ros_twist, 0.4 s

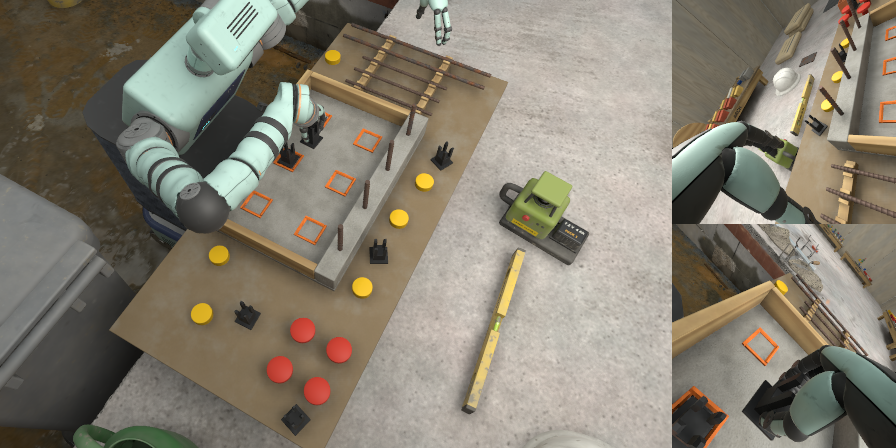R 436 32 291, -1 -12 -99, 4 99 -12, 22, tips 13 20 104, 17 54 105, 3 55 105. L 587 346 432, 0 0 -100, -82 57 0, 81, tips 13 10 103, 18 -89 104, 3 -90 105. Base. Camera 844 -593 1217, -22 41 -88, 88 48 0

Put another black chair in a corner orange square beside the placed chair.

right_twist: {linear: {x: -0.076, y: 0.187, z: -0.060}, angular: {x: 0.00, y: 0.00, z: 0.08}}
right_gripper: {position: 0.007}
right_thumb: {thumb_x: 0.000, thumb_y: 0.000, thumb_z: 0.000}
right_index: {index_x: 0.000, index_y: 0.000, index_z: 0.000}
right_middle: {middle_x: 0.000, middle_y: 0.000, middle_z: 0.000}
left_twist: {linear: {x: 0.000, y: 0.000, z: 0.000}, angular: {x: 0.00, y: 0.00, z: 0.00}}
left_gripper: {position: 0.081}
left_thumb: {thumb_x: 0.000, thumb_y: 0.000, thumb_z: 0.000}
left_index: {index_x: 0.000, index_y: 0.000, index_z: 0.000}
left_middle: {middle_x: 0.000, middle_y: 0.000, middle_z: 0.000}
cmd_vel: {linear: {x: 0.000, y: 0.000}, angular: {z: 0.000}}
